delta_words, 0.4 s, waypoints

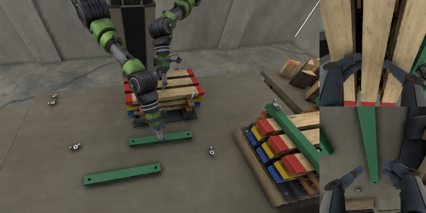R 21 564 351, 25 97 5, -16 -1 99, 43, tips 0 -31 145, 12 30 147, -12 29 147. L 23 491 582, 0 100 0, 19 0 -98, 47, tips 0 32 144, 12 -32 146, -12 -32 146. Base. Camera 629, 2 75 66, 100 -3 0

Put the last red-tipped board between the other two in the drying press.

R down 25 open 1t500500500i500500500m500500500 L right 12 up 25 ccw 4 open 12t500505501i500493501m500492501 B500500500
